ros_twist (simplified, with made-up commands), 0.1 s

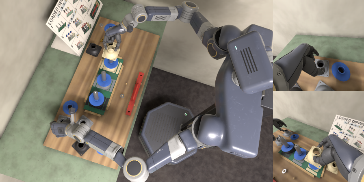R 589 -119 243, -7 50 -86, 99 14 0, 20, tips 15 22 124, 16 70 125, 6 45 63, -10 43 56, -22 42 51. L 714 303 101, 25 -43 -87, -86 -51 0, 35, tips 15 -12 124, 14 -81 125, 6 -43 74, -10 -40 66, -21 -39 59. Base. Camera 378 457 1343, 1 -34 -94, -95 -30 10

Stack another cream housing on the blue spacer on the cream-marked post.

right_twist: {linear: {x: -0.007, y: -0.001, z: -0.205}, angular: {x: 0.00, y: 0.00, z: 0.00}}
right_gripper: {position: 0.005}
right_thumb: {thumb_x: 0.000, thumb_y: 0.000, thumb_z: 0.000}
right_index: {index_x: 0.000, index_y: 0.000, index_z: 0.000}
right_middle: {middle_x: 0.000, middle_y: 0.000, middle_z: 0.000}
right_ring: {ring_x: 0.000, ring_y: 0.000, ring_z: 0.000}
right_little: {little_x: 0.000, little_y: 0.000, little_z: 0.000}
left_twist: {linear: {x: 0.000, y: 0.000, z: 0.000}, angular: {x: 0.00, y: 0.00, z: 0.00}}
left_gripper: {position: 0.035}
left_thumb: {thumb_x: 0.000, thumb_y: 0.000, thumb_z: 0.000}
left_index: {index_x: 0.000, index_y: 0.000, index_z: 0.000}
left_middle: {middle_x: 0.000, middle_y: 0.000, middle_z: 0.000}
left_ring: {ring_x: 0.000, ring_y: 0.000, ring_z: 0.000}
left_little: {little_x: 0.000, little_y: 0.000, little_z: 0.000}
cmd_vel: {linear: {x: 0.000, y: 0.000}, angular: {z: 0.00}}
